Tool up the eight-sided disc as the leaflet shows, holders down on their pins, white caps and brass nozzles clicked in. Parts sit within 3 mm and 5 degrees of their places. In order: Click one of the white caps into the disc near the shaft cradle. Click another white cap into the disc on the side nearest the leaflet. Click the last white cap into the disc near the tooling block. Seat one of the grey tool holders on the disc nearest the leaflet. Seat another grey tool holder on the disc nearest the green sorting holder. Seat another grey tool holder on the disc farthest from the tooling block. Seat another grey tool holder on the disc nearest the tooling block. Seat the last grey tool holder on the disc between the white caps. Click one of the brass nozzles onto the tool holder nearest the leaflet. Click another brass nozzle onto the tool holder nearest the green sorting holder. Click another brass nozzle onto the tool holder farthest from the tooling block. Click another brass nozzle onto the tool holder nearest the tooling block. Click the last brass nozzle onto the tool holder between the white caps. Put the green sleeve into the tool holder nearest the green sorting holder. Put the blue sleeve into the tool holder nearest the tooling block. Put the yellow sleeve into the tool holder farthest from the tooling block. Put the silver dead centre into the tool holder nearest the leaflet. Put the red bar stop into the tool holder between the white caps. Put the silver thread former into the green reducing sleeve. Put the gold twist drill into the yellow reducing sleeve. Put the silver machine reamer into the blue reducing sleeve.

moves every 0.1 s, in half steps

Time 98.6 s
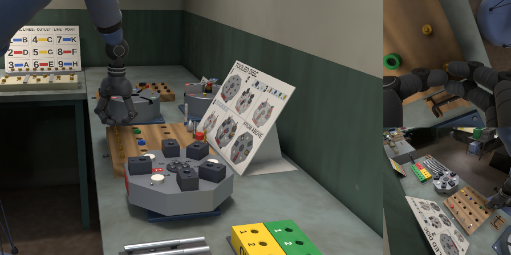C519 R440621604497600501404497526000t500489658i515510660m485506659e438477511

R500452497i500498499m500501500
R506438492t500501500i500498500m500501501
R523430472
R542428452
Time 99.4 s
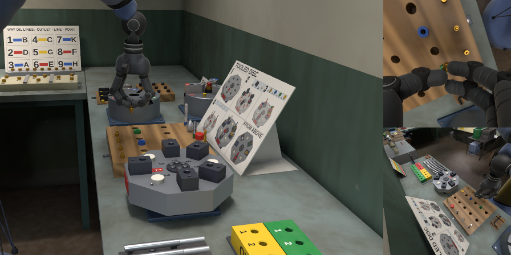C519 R458599584496600502404496526000t500489659i515509660m485507660e423477487

R570476420i500497498
R570480417
R572484419
R572488419
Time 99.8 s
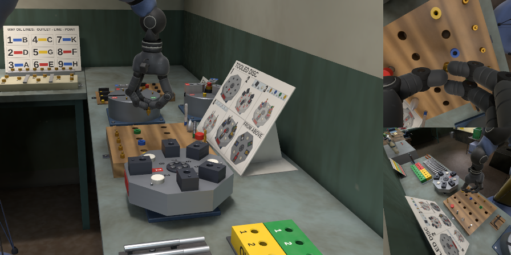C519 R472595569496600502404496526000t500489658i515510660m485506659e418480477

R572492419e485494490
R573492417e480474505
R573492417e486480508
R573496417
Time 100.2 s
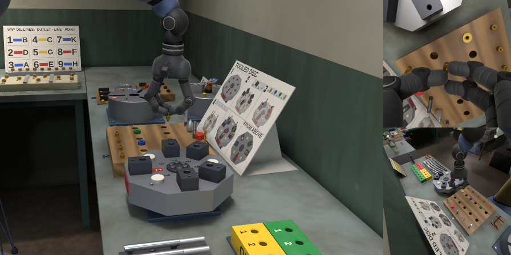C519 R489594550496600502404496526000t500489658i515510660m485506659e414478476

R572500416
R573502417
R572504419
R566508424
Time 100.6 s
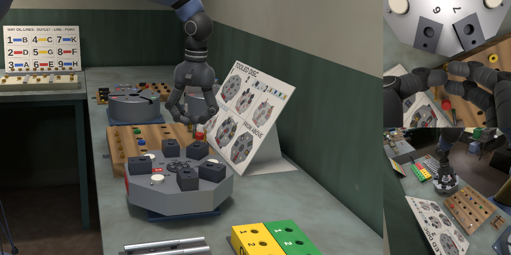C519 R505595533496600502404496527000t500489658i515510660m485506659e415479476

R548516443
R528520465
R510512485
R502502496499500499500i500497499
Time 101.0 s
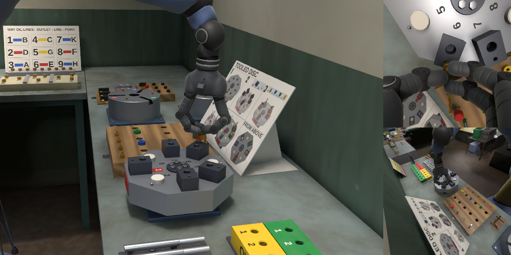C519 R511598526496600501404496527000t500489658i515510660m485506659e418481476

Rt500502499i500498499m500501501
hold
hold
R499498501
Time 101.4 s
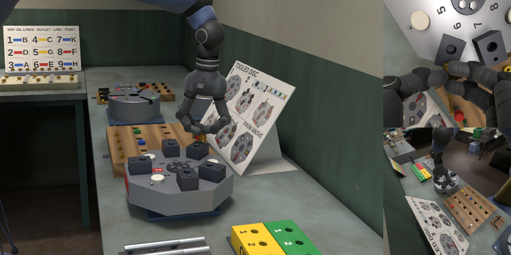C519 R511598526497600501404496527000t500489659i515510660m485507659e418481476

R499500501
R497502500
R497502500
R497502500
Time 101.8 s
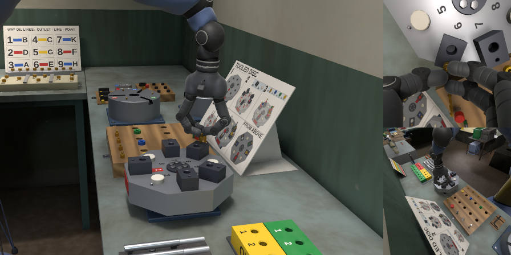C519 R511599526497600501404497527000t500490658i515509660m485507660e419482476

R499502501
hold
hold
hold
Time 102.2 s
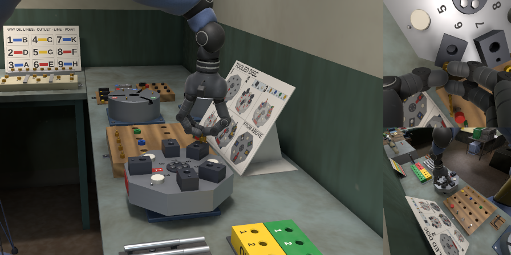C519 R512600526497600501404497527000t500490658i515509660m485507660e419482476

R494504500m500499499
R494510500t500502499i500498499
R494516500
R497522500i500497500
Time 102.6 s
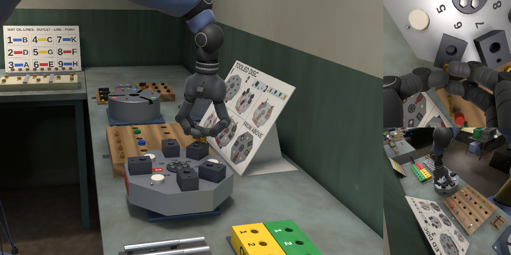C519 R511601526497600501404497527000t500491657i515510658m485507659e419483476

R497528500
R496532498
R496530498
hold
R496512498
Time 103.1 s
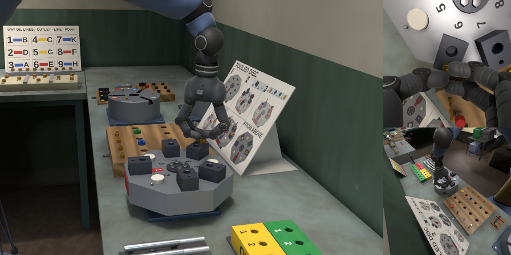C519 R511602526497600500404497527000t500491656i515510657m485507659e420484476

R496502498
R496498498
R496496498
R497496500
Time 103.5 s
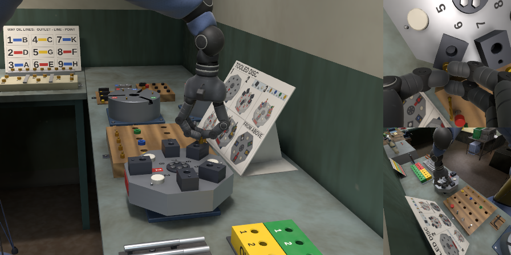C519 R511602526497600501404497527000t500491657i515509659m485507659e419483476

hold
Rt500502499i500497499
hold
R497496500
R497486500
R497478500
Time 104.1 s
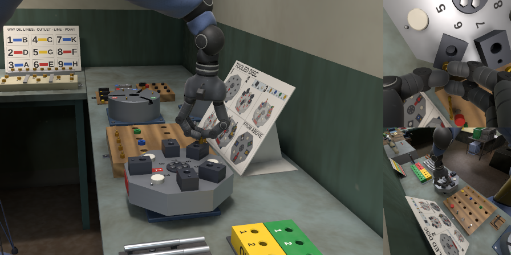C519 R511601526497600501404496527000t500492657i515509660m485507659e419483476

R497480500
R497488500m500499500
hold
Ri500499500
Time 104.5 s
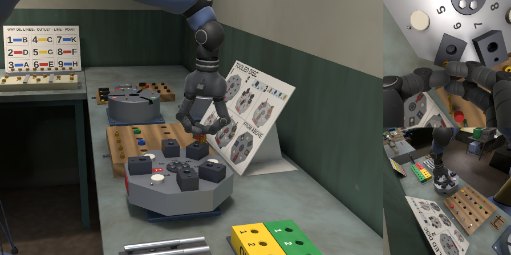C519 R511599526497600501404497527000t500492657i515507659m485506659e418482476

hold
Rt500499500i500501500m500501500
R497494500t500496501i500503501m500504501
Rt500495502i500505501m500505501
R496492501t500495501m500505501
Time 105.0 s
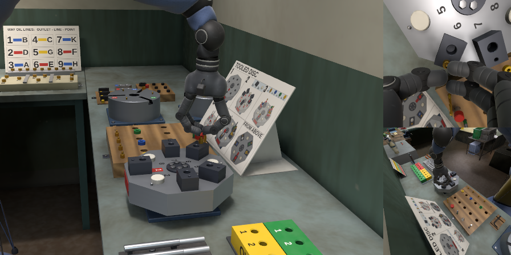C519 R511598526497600501404497527000t500488658i515510660m485510660e418482476

R491480505500498500500
R483468514500496500500
R459468536500492500500
R436478558500486500500
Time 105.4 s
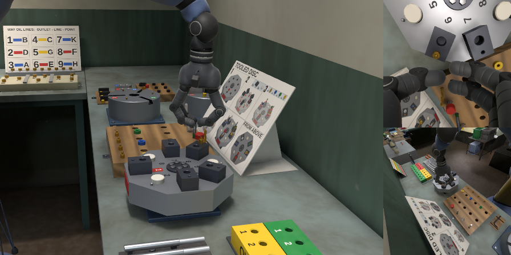C519 R505593531497600501403497522003t500486658i515512660m485512660e416479476

R423486570500484500500
R420494573500484500500
R420498573500482500500
R417500573501482501500
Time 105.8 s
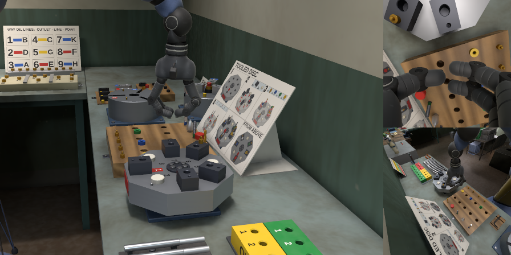C519 R489593547498600500400498510003t500486658i515512660m485512660e412476475

R417504573501484501500e498494504
R420508573501482501500
R420510573501482501500
R419514571503484503500
